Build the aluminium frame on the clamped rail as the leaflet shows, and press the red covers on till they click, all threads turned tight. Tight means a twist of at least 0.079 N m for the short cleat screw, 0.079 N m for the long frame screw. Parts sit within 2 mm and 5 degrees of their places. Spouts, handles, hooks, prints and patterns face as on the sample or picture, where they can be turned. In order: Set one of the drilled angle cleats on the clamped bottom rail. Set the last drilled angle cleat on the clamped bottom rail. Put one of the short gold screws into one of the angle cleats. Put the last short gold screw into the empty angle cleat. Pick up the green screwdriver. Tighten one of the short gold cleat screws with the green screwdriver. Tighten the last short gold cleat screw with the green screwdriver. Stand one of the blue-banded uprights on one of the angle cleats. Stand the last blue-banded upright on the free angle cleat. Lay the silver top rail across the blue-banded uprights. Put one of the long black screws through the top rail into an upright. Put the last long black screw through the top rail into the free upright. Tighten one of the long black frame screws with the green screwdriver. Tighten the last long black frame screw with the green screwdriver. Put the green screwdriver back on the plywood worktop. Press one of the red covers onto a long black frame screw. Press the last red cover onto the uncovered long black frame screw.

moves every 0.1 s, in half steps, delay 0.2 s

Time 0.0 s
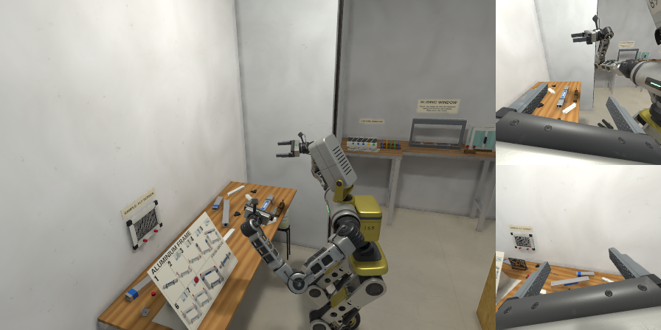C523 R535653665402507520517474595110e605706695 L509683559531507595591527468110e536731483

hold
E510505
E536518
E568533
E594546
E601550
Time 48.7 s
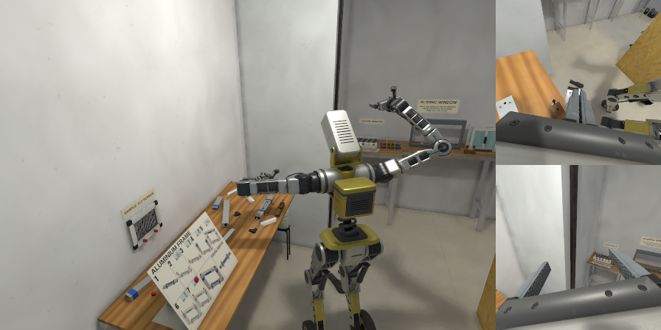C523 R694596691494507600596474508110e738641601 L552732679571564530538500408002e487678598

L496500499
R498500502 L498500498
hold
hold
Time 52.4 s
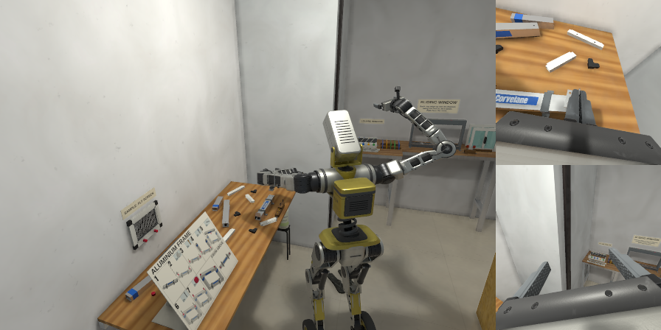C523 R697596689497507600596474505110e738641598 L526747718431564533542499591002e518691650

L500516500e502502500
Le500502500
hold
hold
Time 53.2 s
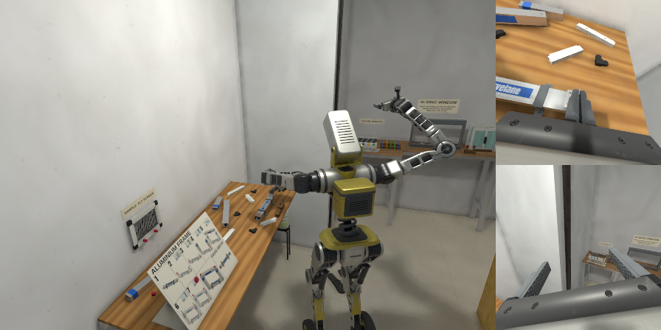C523 R697596688497507600596474505110e738641598 L526753719429564529537498593002e520693652

L500514500
L500514500500502500500
hold
L500506500
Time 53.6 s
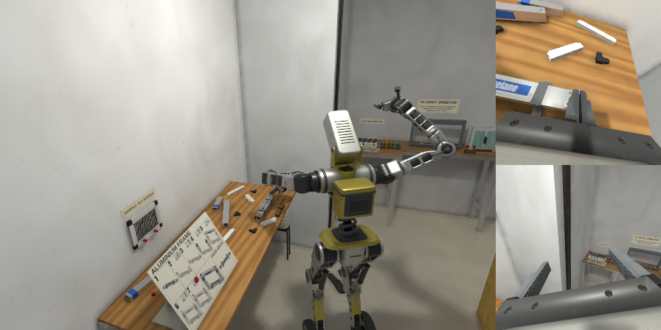C523 R697596688497507600596474505110e738641598 L526755719429564529537498593002e521694652

hold
hold
L500506500500500500514
hold
hold
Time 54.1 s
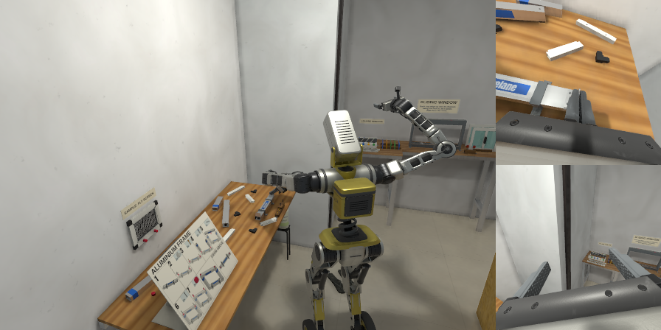C523 R697596688497507600596474505110e738641598 L526756719429564529537498593016e521694652

hold
L500496502
L500484500
L498466500
L498452500
L500450498498504498508
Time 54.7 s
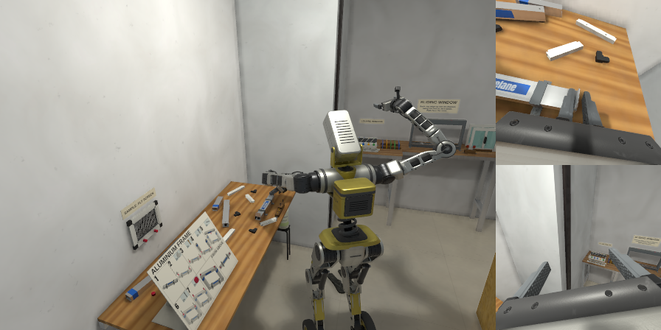C523 R697596689497507600596474505110e738641598 L526754719429564530537498593016e520692652

L503460492494510497500
L502478480486520496500
L506492466478536495500
L509500457474546495500
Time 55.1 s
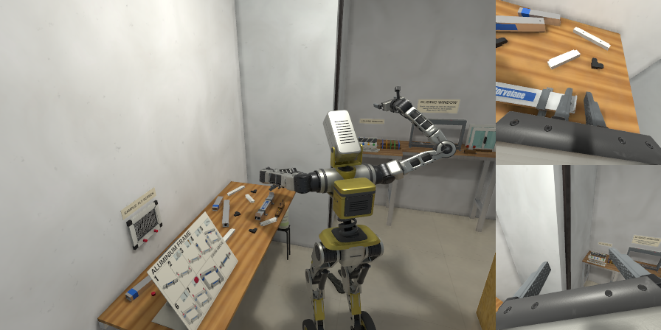C523 R697596689497507600596474505110e738641598 L526744717433567532545502589024e515687649

L512504453473550493500
L512504453471550492500
L512502451471550492500
L512504451473550493500e461474453
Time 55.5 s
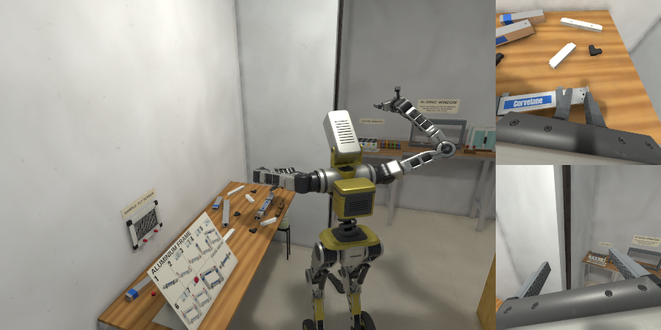C523 R697596689497507600596474505110e738641598 L528745708448576539571514569024e504683639

L510504451473548493500e465476454
L510502449471548492500
L510502447471550492500
L510504447471550492500
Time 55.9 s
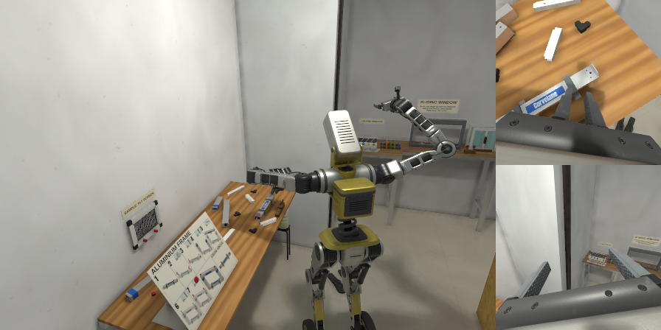C523 R697596689497507600596474505110e738641598 L531745696469588537593521530024e496679629

L510502447471550492500
L510502447471550492500
L510502447471550492500
L508502447471550492500
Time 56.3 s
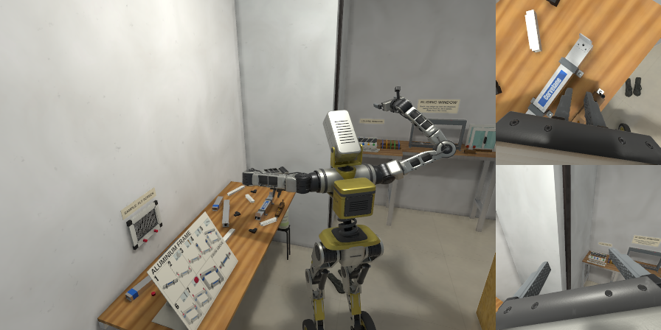C523 R697596689497507600596474505110e738641598 L533745686484595527598518494024e492677620

L509502445471550492500
L508504449475546493500
L505506456479540493500
L504512470484528496500
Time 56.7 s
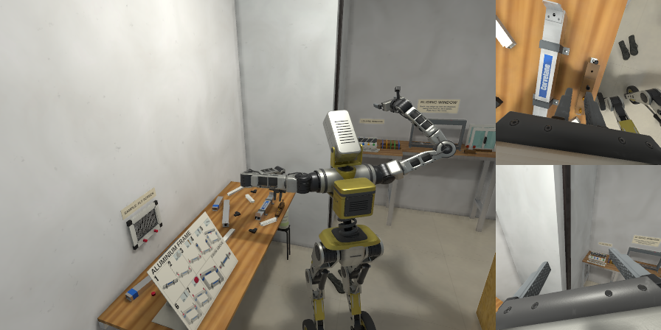C523 R697596689497507600596474505110e738641598 L535746674497600509589507456024e490676615

L502518486492514499500
L501516494
L500508498
hold
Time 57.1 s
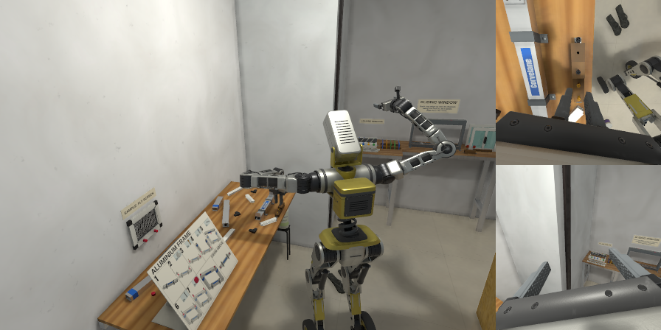C523 R697596689497507600596474505110e738641598 L536749668500600500580500441024e490677615

hold
L498512500
L498524500e502502504
L498530500498500500500e503504508
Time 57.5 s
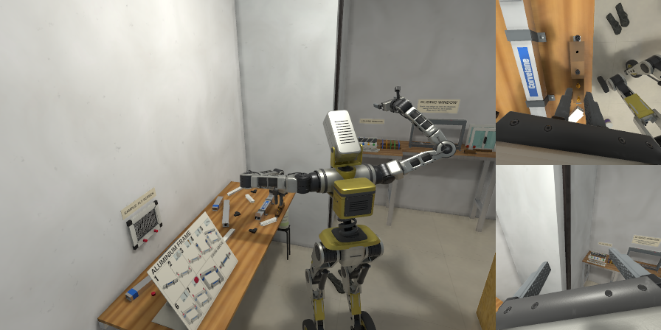C523 R697596689497507600596474505110e738641598 L536750668500600500581500441024e490677615

L498532500e503506508
L498532500e503510506
L500524500e502506504
L500512500
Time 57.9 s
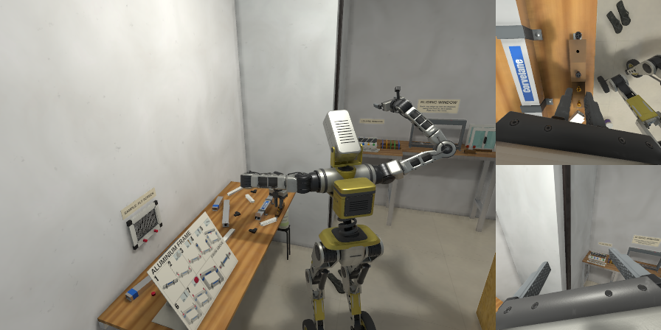C523 R697596689497507600596474505110e738641598 L535757668500600499581500441024e491679617

L500504500
hold
L500500500500500500476
hold
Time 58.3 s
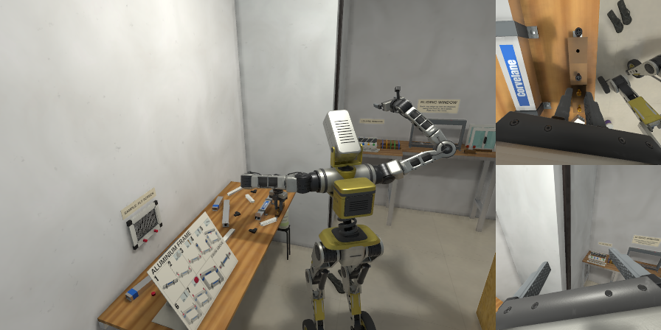C523 R697596688497507600596474505110e738641598 L535759668500600499581500441024e491679617

hold
hold
L500496500
L500490500
L500482500
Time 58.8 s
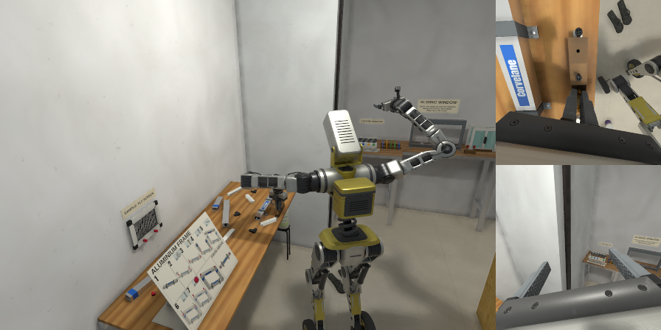C523 R697596689497507600596474505110e738641598 L535759668500600499581500441008e491679617

L500474500
L500474500
L500480500
L500488500
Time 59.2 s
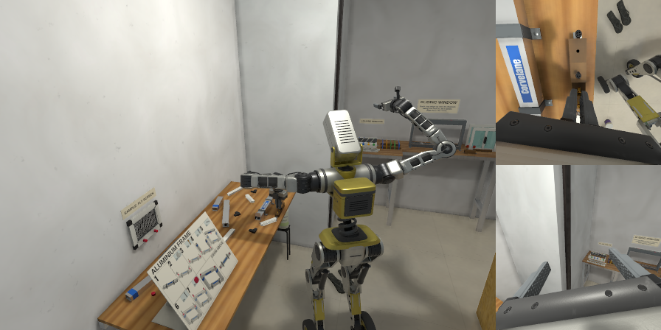C523 R697596689497507600596474505110e738641598 L535754668500600500581500441008e490678616

L500494500
hold
hold
hold
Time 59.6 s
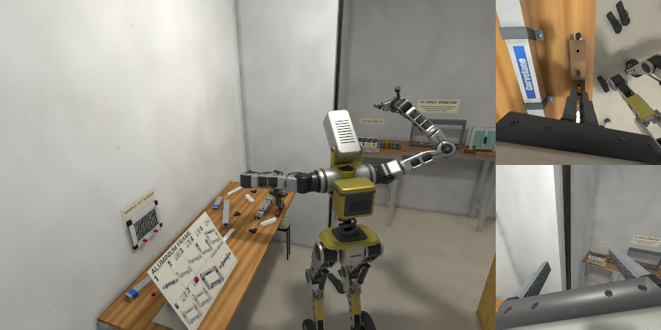C523 R697596689497507600596474505110e738641598 L535752668500600499581500441008e490677616

L500490504
L497480512500498500500
L494470534500494500500
L489466555500490500500
L484466579500488500500
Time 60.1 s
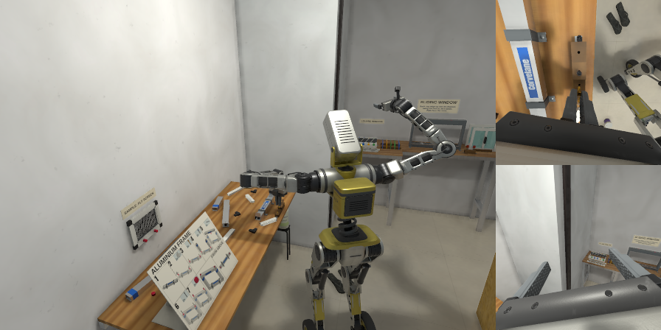C523 R697596688497507600596474505110e738641598 L535749670500600499581500442008e491676617

L483470593500486500500
L482480601500486502500e532490566
L480494602502484502500e542494572
L480510602502484502500
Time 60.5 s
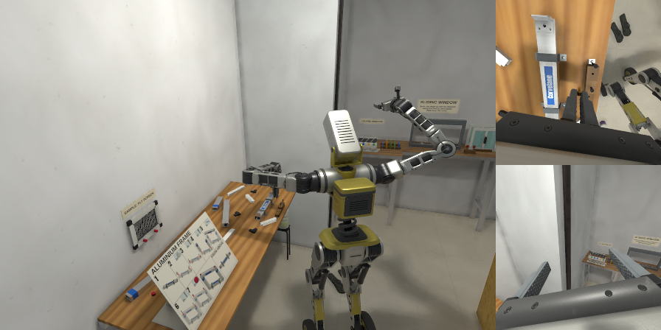C523 R697596688497507600596474505110e738641598 L532742688500600499587499450008e496674629

L480522596500486500500
L484528581500488500500
L489530561502490500500
L492528533502494502500
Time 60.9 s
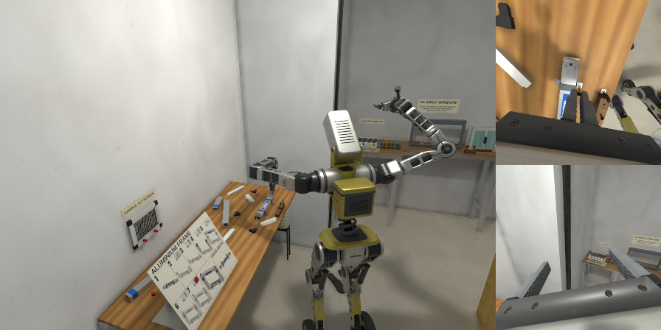C523 R697596689497507600596474505110e738641598 L527745711500600498592499461008e507677644

L497524512
L498516502
L498506500
hold
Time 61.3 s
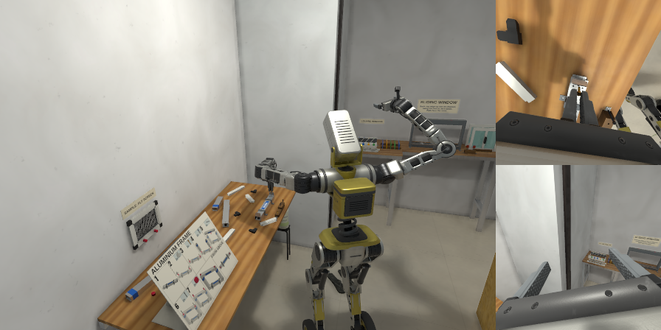C523 R697596689497507600596474505110e738641598 L526750715499600499593500463008e511680647

hold
L500504498
L500510498
L498512498
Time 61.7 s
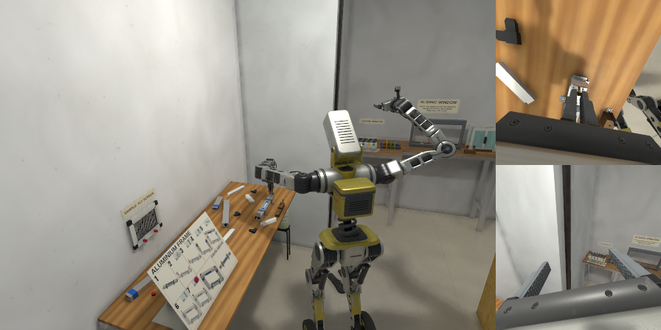C523 R697596689497507600596474505110e738641598 L526751715499600499593500463008e511680647

L500512500
L500514500
L500514500
L500516500
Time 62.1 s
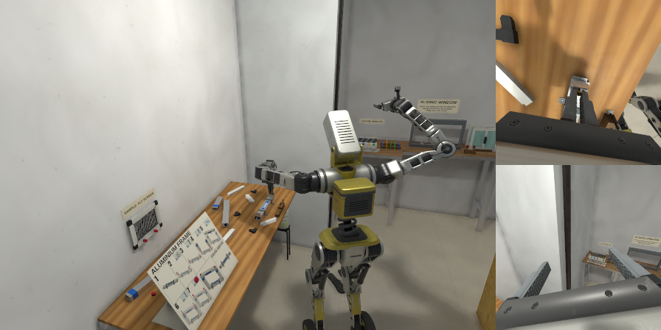C523 R697596689497507600596474505110e738641598 L526753715499600499593500463008e511681647

L502516500
L500516500
L500512500
L500506500
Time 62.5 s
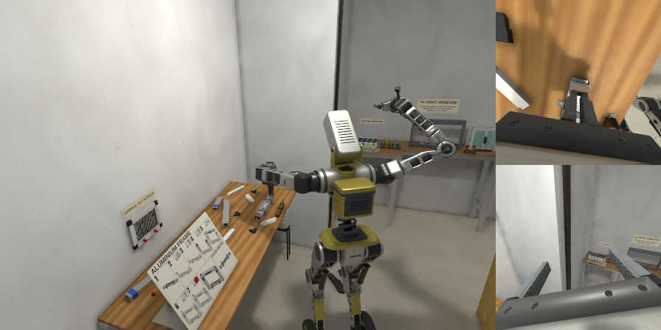C523 R697596689497507600596474505110e738641598 L526757715499600499593500463008e512683648

hold
hold
L500502500500500500514
hold
hold
